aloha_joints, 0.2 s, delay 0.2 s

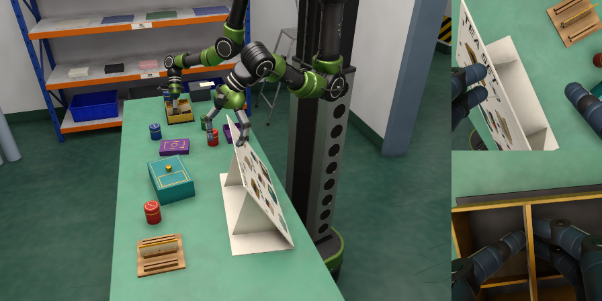R joints 59 10 66 30 -95 40, 348 -544 46, 12 -13 -98, -27 -96 10, 2, tips 0 -9 145, 12 11 146, -12 10 147. L joints 11 -9 133 25 -86 117, 469 273 335, 29 25 -93, 64 -77 -1, 72, tips 0 45 145, 12 -44 147, -12 -44 147. Torso joints 819. Base. Camera 862 1064 867, -37 -75 -54, -88 47 -5
[0.191, -0.162, 2.321, 0.437, -1.499, 2.044, 0.57, 0.000, 0.045, 0.145, 0.012, -0.044, 0.147, -0.012, -0.044, 0.147, 1.024, 0.168, 1.143, 0.522, -1.651, 0.706, 0.02, 0.000, -0.009, 0.145, 0.012, 0.011, 0.146, -0.012, 0.010, 0.147, 0.819, 0.000, 0.000, 0.000]

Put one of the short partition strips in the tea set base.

[0.191, -0.164, 2.321, 0.437, -1.498, 2.043, 0.57, 0.000, 0.046, 0.146, 0.012, -0.044, 0.147, -0.012, -0.044, 0.147, 1.025, 0.169, 1.142, 0.521, -1.651, 0.705, 0.19, 0.000, -0.021, 0.145, 0.012, 0.020, 0.146, -0.012, 0.020, 0.147, 0.819, 0.000, 0.000, 0.000]
